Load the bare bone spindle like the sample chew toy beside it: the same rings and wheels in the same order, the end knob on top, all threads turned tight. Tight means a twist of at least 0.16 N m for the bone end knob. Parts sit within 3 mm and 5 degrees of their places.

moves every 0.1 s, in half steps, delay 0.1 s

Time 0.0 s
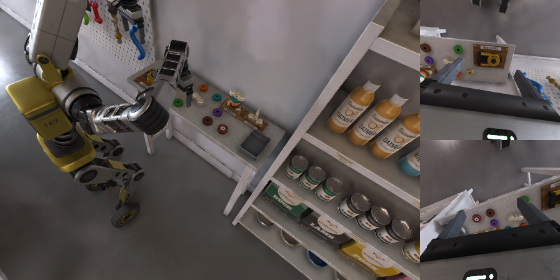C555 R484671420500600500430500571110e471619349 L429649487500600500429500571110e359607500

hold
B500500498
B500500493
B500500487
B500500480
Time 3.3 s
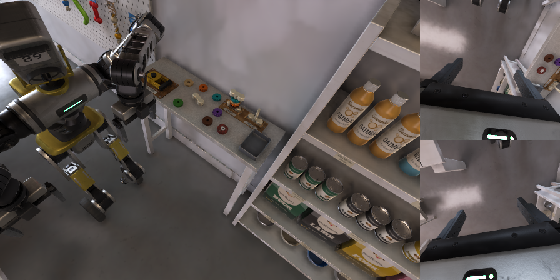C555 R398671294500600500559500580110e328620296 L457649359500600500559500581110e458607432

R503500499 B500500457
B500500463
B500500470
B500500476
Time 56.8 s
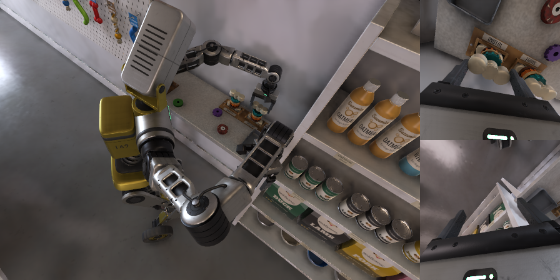C555 R557671338500600500474500597110e510619283 L584707449500600500413500550085e515648470

L500500500500600500500e500502500
L502500499500600500500
L502500499500602500500
L500500500500602500500
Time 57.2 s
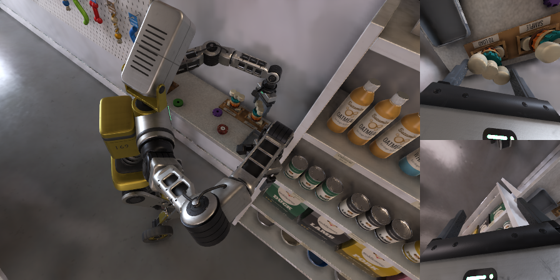C555 R557671338500600500474500597110e510619283 L584707449500600500472500596085e515649470

L500500500499600498500e501500504
L500500500498600501500
L500500500500602500500
L499500498500602500500
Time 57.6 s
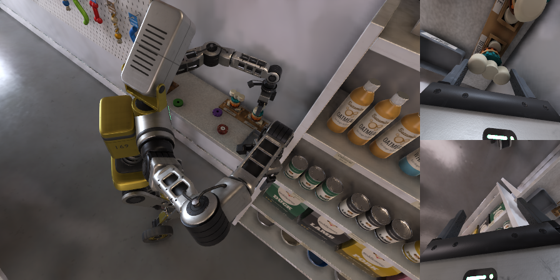C555 R557671338500600500474500597110e510619283 L584707449500600500546500589085e515650471

L499500498500600500500e500500500
L500500500500600500500
L500500500500602500500
L500500500500594500500
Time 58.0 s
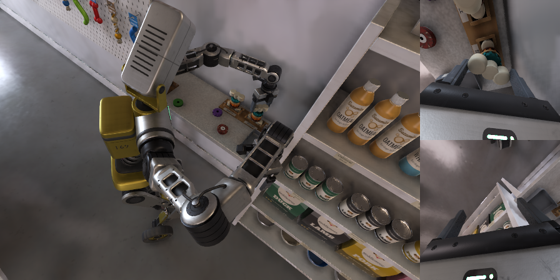C555 R557671338500600500474500597110e510619283 L584707449500600500595500532085e515651471

L500500500500558500500
L500500500500522500518
hold
hold
